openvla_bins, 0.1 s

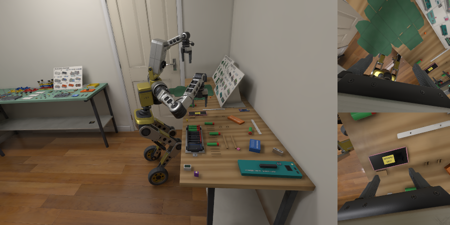R 225 -51 1194, 9 88 46, 99 -4 -11, 80. L 163 -469 1483, 9 88 46, 45 38 -81, 110. Base. Camera 612, -9 -88 -46

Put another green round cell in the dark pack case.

128 126 131 128 128 128 185 128 128 128 128 128 128 255 128 128 128
